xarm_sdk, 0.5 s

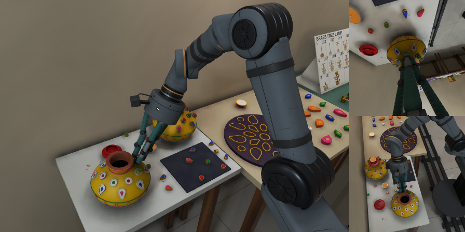R 553 95 876, -1 47 -88, -87 -44 -23, 15. Base. Camera 69 353 1426, 64 -49 -59, -56 -82 7
arm.set_servo_cartesian([553.2, 95.5, 875.6, -165.7, 24.5, -57.2])
arm.set_gripper_position(97)
base.move(0.0, 0.0, 0.0)

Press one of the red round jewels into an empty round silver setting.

arm.set_servo_cartesian([553.2, 101.7, 864.2, -165.6, 24.4, -57.2])
arm.set_gripper_position(2)
base.move(0.0, -0.2, 0.0)
